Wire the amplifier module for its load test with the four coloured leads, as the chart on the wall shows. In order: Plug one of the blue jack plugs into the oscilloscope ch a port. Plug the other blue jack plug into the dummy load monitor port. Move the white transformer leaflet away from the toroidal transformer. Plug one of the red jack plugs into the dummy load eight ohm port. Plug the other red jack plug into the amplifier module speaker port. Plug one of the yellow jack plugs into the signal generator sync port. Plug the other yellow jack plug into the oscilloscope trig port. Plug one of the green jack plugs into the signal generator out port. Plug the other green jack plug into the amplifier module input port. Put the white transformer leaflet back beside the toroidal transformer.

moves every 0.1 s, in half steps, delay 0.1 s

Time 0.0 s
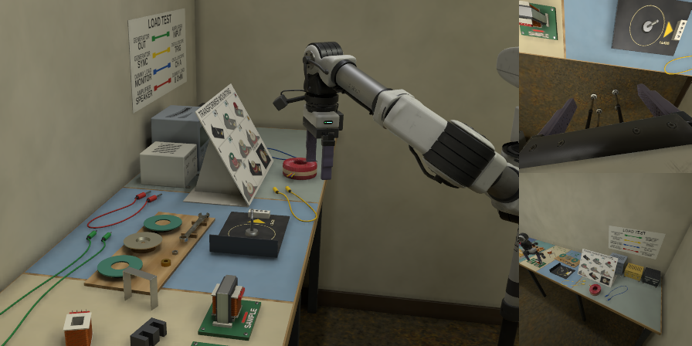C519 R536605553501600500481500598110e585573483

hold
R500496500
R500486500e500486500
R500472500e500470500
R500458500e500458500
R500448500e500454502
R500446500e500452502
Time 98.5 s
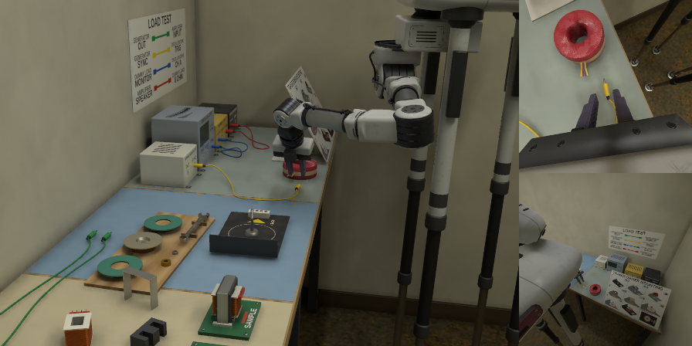C519 R533649674516588544594500466028e595590592

R508552520
R504544512500498500500
R502534506
R500526502
hold
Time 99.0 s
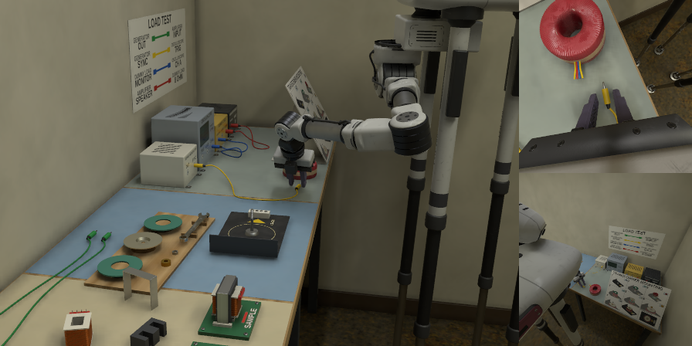C519 R534659677516588545594500467028e593595593

R500504500
hold
R500500500500500500472
R500500500
hold
hold
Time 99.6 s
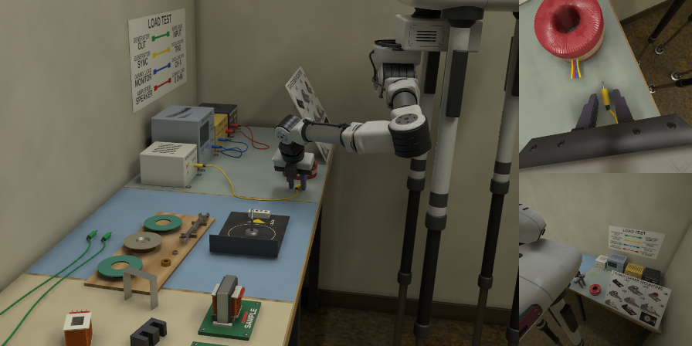C519 R534661677516588545594500467027e593596593

hold
hold
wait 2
R486470510500490500500
R472436521500478500500
R459412531500468500500e470460497
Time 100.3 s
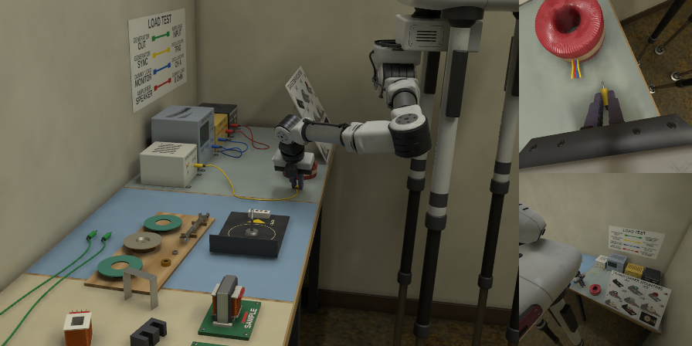C519 R534659678515588545595500469011e593595593

R455408535500462500500e468458497
R453418537500460500500e462462501
R451436537500458500500e462472503
R449460539502460500500e456476507
R447478539502460500500
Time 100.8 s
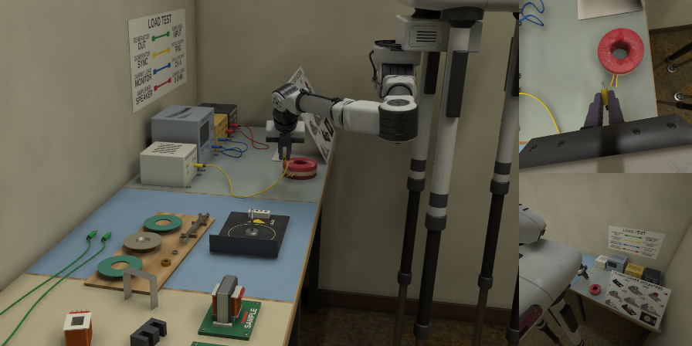C519 R522639686501589546600499500011e584586593

R445492539500460500500
R445498537500458500500
R447500537500458502500
R447500537500458502500
R449500537500460500500
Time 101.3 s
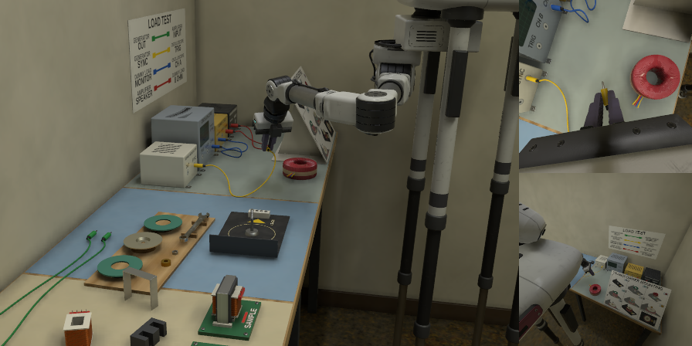C519 R509636695485589544594499535011e571582596

R447500537500460500500e437486527
R447500537500460500500
R447500537500458500500
R449500537500458500500
R449502535500458502500
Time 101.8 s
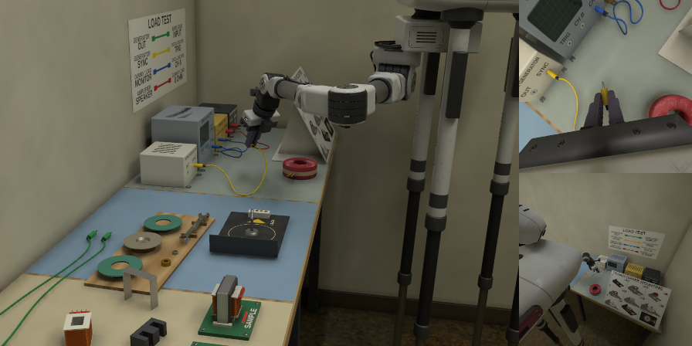C519 R496636704471589535576499565011e555580604

R451506533500460502500
R453510533500460500500
R455518531500458500500e443508549
R455526529500458500500e445510553
R459532527500460500500
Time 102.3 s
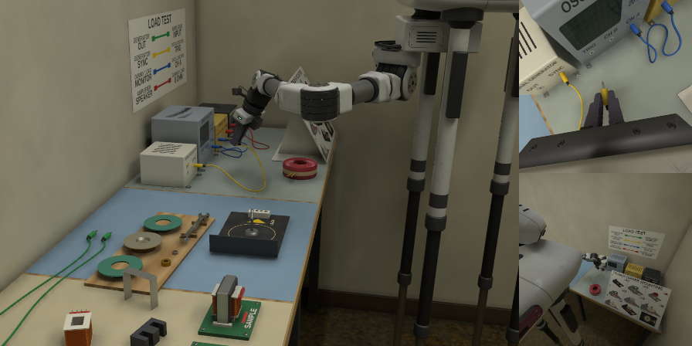C519 R484639713460589522549500587011e539581616

R461538525500460500500
R456542523500466500500
R450546521500474500500
R452540515500486500500
R460532509e486514524
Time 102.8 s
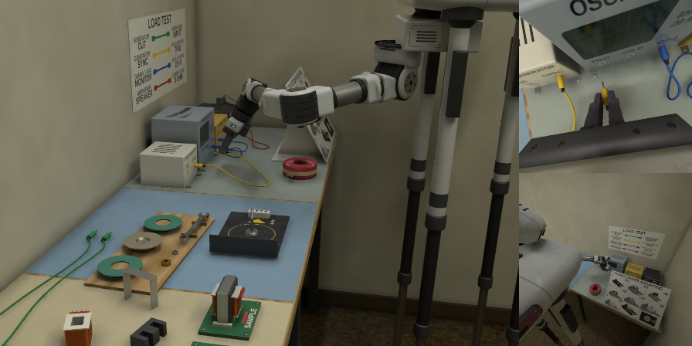C519 R472648719456589509520500598011e528588629

R476518504e494504510
Re498502504
hold
hold
hold
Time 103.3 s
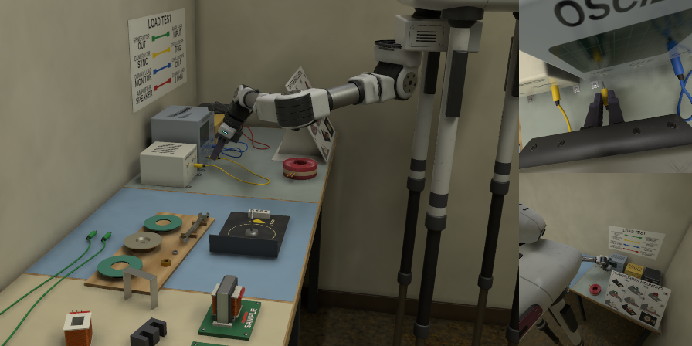C519 R467653720455589508518500598011e526590632

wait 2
R494500506
R490500512500500502500
R486500512
R486500508
R486500504
